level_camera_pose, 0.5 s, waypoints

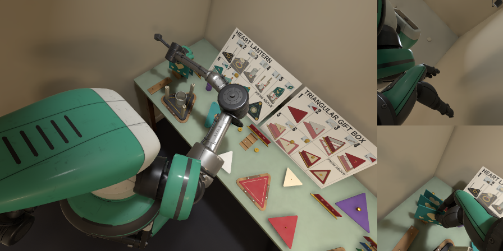R 33 784 683, -13 98 16, 64 -4 77, 0, tips 15 39 124, 17 51 125, 7 44 63, -10 41 57, -22 41 51. L -417 705 348, -51 -54 67, -60 78 17, 96, tips 15 12 123, 21 -106 124, 4 -106 125, -13 -107 122, -28 -104 102. Base. Camera 945, 9 92 39, 99 -10 0
R508696421487598516564496577000t500500500i500500500m500500500r500500500l500500500 L396676337449446567440578517096t500500500i500500500m500500500r500500500l500500500 B500500500

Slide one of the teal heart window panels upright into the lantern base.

R512686407484598508515495599000t501511497i502488495r500501499l500501500
